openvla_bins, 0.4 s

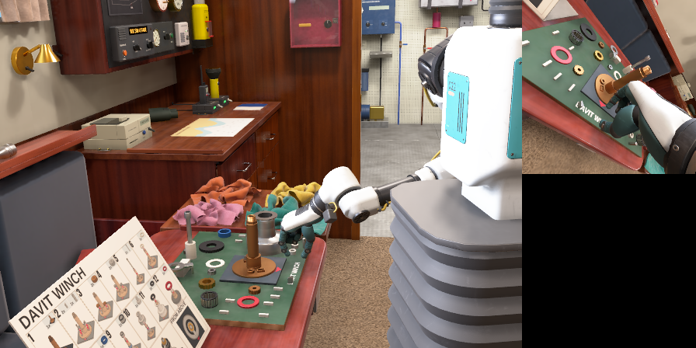R 88 199 1411, 1 89 46, -98 -7 17, 14, tips 15 26 125, 15 68 125, 6 43 74, -10 40 66, -21 39 59. Base. Camera 677, -4 -96 -28

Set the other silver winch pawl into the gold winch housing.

126 130 134 126 128 127 38 128 128 128 128 128 128 128 128 128 128 128 128 128 128 128 127 130 128
